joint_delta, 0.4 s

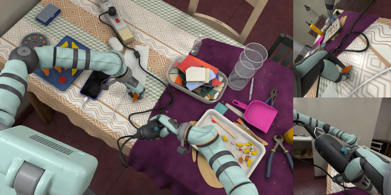R joints 99 60 -99 98 -15 47 115, 454 -26 151, -56 46 -69, 43 87 24, 15, tips 9 13 106, 16 45 102, 4 37 94. L joints 76 54 -73 83 116 -50 -23, 579 126 11, 0 -1 -100, -33 94 -1, 6, tips 13 -26 105, 13 -53 106, 6 -37 57. Torso joints 171. Base. Camera 126 -202 1155, 38 23 -90, 63 -77 7

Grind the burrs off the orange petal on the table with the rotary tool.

R503501499501499500502485t502517499i501485493m501493493 L500500499501499501501504t500503500i500497500m500500500 B500500500
